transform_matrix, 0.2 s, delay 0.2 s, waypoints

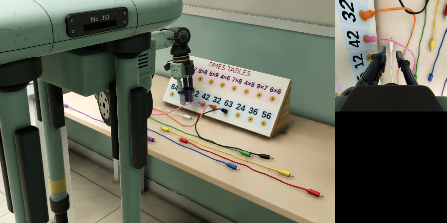R 736 181 82, 0 -19 -98, -100 1 0, 26. Base. Camera -395 -631 636, 72 57 -40, 63 -77 3
matrix: -0.012 -1.000 0.001 0.736 -0.981 0.011 -0.193 0.181 0.193 -0.003 -0.981 0.082; gripper: 0.026
base: 0.000 0.000 0.000

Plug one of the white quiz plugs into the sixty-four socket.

matrix: -0.005 -1.000 0.001 0.736 -0.981 0.005 -0.192 0.181 0.192 -0.002 -0.981 0.054
